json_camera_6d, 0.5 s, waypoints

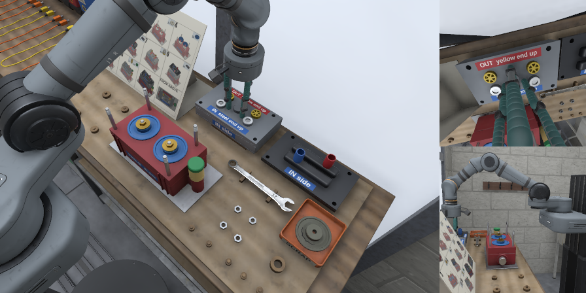R 57 -119 855, -1 59 81, 98 17 -10, 44. Base. Camera 1560, 2 -59 -81
{"arm": {"position": [0.057, -0.119, 0.855], "rotation": [0.197, -0.793, 0.577, 0.980, 0.168, -0.104], "gripper": 0.044}, "base": [0.000, 0.000, 0.000]}

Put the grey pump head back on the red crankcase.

{"arm": {"position": [0.057, -0.119, 0.855], "rotation": [0.210, -0.794, 0.570, 0.978, 0.181, -0.107], "gripper": 0.000}, "base": [0.000, 0.000, 0.001]}
